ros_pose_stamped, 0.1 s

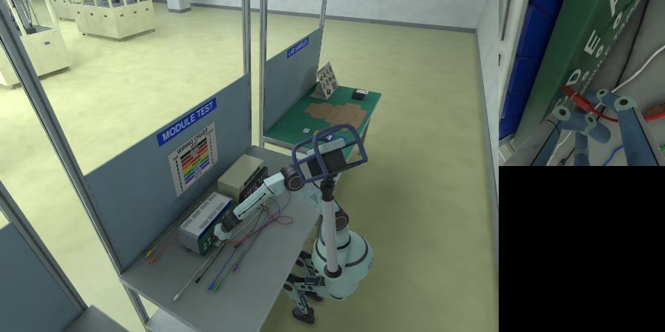R 484 357 61, 47 -2 -88, -88 3 -47, 26, tips 0 28 102, 16 9 146, -15 8 146. Base. Camera -198 1156 1350, 40 -68 -61, -87 -50 -1
pose: {position: {x: 0.4837, y: 0.3566, z: 0.0606}, orientation: {x: -0.674, y: 0.697, z: -0.178, w: 0.166}}
gripper: {position: 0.0261}
thumb: {thumb_x: 0.0000, thumb_y: 0.0280, thumb_z: 0.1020}
index: {index_x: 0.0156, index_y: 0.0087, index_z: 0.1463}
middle: {middle_x: -0.0153, middle_y: 0.0081, middle_z: 0.1463}
base: {forward: 0.0000, left: 0.0000, turn_left: 0.000}

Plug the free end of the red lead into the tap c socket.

pose: {position: {x: 0.4778, y: 0.3570, z: 0.0617}, orientation: {x: -0.676, y: 0.693, z: -0.182, w: 0.173}}
gripper: {position: 0.0256}
thumb: {thumb_x: 0.0000, thumb_y: 0.0279, thumb_z: 0.1021}
index: {index_x: 0.0153, index_y: 0.0087, index_z: 0.1464}
middle: {middle_x: -0.0150, middle_y: 0.0081, middle_z: 0.1464}
base: {forward: 0.0000, left: -0.0002, turn_left: 0.000}
